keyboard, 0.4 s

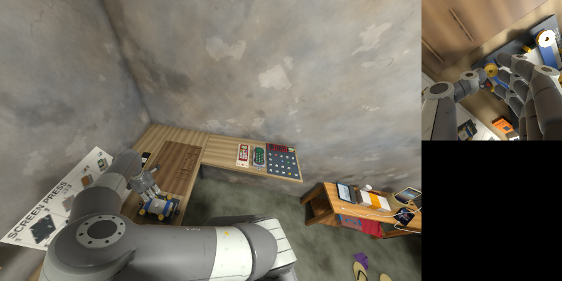R -326 749 307, 2 100 -3, 66 -4 -75, 16, tips 0 -20 175, 30 16 178, 0 19 179, -30 16 178. Base. Camera 831, 0 74 67, 100 0 0

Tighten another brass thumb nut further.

> d1 w1 q43 x2 thumb 0 1 1 middle 0 0 -1
